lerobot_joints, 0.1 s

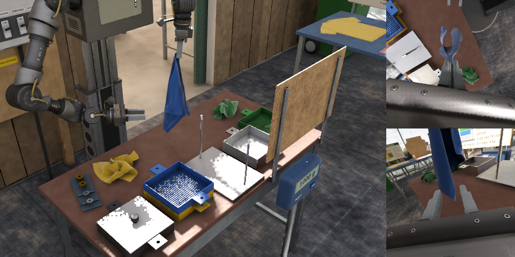R joints 16 41 -99 101 41 12 27, 317 -73 131, 57 82 -9, 82 -57 0, 36. L joints 112 12 -104 117 -67 17 63, 417 56 401, -6 -7 -100, -72 69 -1, 2. Torso joints 927. Base. Camera 1512 -998 1049, -58 60 -55, 72 70 1
{"right_j1.pos": 15.5, "right_j2.pos": 40.7, "right_j3.pos": -98.8, "right_j4.pos": 101.3, "right_j5.pos": 40.6, "right_j6.pos": 11.9, "right_j7.pos": 27.2, "right_grip.pos": 33, "left_j1.pos": 111.8, "left_j2.pos": 12.0, "left_j3.pos": -104.3, "left_j4.pos": 117.1, "left_j5.pos": -66.6, "left_j6.pos": 16.9, "left_j7.pos": 62.7, "left_grip.pos": 2, "t1.pos": 927.2, "forward.pos": 0.0, "left.pos": 0.0, "turn_left.pos": 0.0}

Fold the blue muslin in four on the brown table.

{"right_j1.pos": 15.5, "right_j2.pos": 40.7, "right_j3.pos": -98.8, "right_j4.pos": 101.4, "right_j5.pos": 40.6, "right_j6.pos": 11.9, "right_j7.pos": 27.2, "right_grip.pos": 33, "left_j1.pos": 112.2, "left_j2.pos": 11.4, "left_j3.pos": -104.7, "left_j4.pos": 116.5, "left_j5.pos": -66.8, "left_j6.pos": 17.7, "left_j7.pos": 56.5, "left_grip.pos": 0, "t1.pos": 927.2, "forward.pos": 0.0, "left.pos": 0.0, "turn_left.pos": 0.0}
